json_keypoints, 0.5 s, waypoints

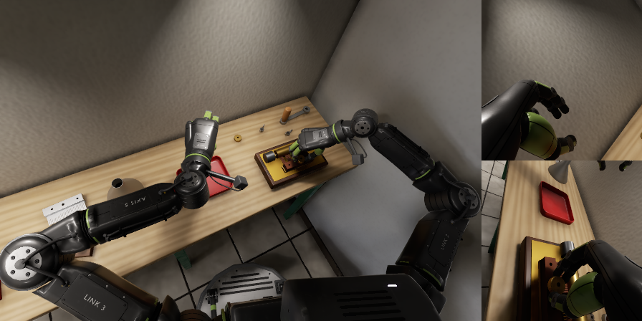R 487 -149 91, 2 4 -100, 18 98 4, 20, tips 15 28 124, 23 64 125, 6 63 125, -10 42 56, -22 41 52. L 518 147 216, 64 -9 -76, -74 17 -65, 33, tips 15 -23 125, 23 -70 125, 6 -71 125, -10 -40 66, -22 -39 60. Base. Camera 111 175 799, 47 -15 -87, -12 -99 10
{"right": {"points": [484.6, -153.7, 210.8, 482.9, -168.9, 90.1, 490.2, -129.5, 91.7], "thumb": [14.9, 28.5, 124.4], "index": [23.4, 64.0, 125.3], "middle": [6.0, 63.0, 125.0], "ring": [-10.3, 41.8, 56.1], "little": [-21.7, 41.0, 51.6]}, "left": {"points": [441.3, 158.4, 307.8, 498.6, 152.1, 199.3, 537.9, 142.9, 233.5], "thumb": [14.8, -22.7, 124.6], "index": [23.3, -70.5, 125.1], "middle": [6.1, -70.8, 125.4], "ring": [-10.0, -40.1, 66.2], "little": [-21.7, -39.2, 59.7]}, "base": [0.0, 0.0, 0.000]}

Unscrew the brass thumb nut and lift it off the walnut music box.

{"right": {"points": [484.5, -150.7, 210.4, 490.7, -161.0, 90.3, 481.2, -137.8, 90.4], "thumb": [14.7, 43.5, 120.4], "index": [22.4, 57.0, 123.3], "middle": [6.0, 57.4, 122.6], "ring": [-10.3, 42.8, 56.1], "little": [-21.4, 41.5, 51.1]}, "left": {"points": [440.8, 159.8, 307.6, 498.2, 153.4, 199.2, 537.5, 144.2, 233.4], "thumb": [14.6, -22.2, 124.3], "index": [23.3, -70.6, 125.2], "middle": [5.9, -70.7, 125.7], "little": [-21.5, -39.2, 59.8]}, "base": [-0.1, 0.0, 0.000]}
